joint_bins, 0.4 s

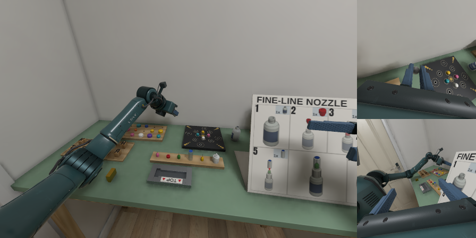R joints 31 37 17 111 -57 90 -25, 388 -229 1062, 12 99 -7, 99 -12 -12, 110. L joints 66 21 -35 67 -132 67 -2, 726 164 925, 70 -33 -63, -43 -90 0, 17. Torso joints 255. Base. Camera 119 18 1212, 87 18 -46, 20 -98 0

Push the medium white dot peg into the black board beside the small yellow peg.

128 128 128 128 128 128 128 255 139 94 115 100 140 117 106 0 128 128 128 128
